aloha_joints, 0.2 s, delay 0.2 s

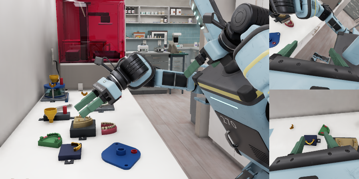R joints 132 4 -79 75 45 -78 -116, 704 50 117, 82 11 -57, 13 -99 0, 65. L joints 125 46 -30 125 -60 85 28, 348 119 241, 15 -77 -62, -92 -34 19, 110. Torso joints 287. Base. Camera 750 818 334, -26 -94 -20, -96 27 0
[2.180, 0.809, -0.531, 2.184, -1.051, 1.486, 0.484, 1.00, 2.307, 0.072, -1.372, 1.307, 0.784, -1.359, -2.021, 0.59, 0.287, 0.000, 0.000, 0.000]

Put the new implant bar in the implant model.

[2.180, 0.809, -0.531, 2.184, -1.052, 1.485, 0.485, 1.00, 2.242, -0.035, -1.417, 1.179, 0.710, -1.278, -1.989, 0.59, 0.287, 0.000, 0.000, 0.000]
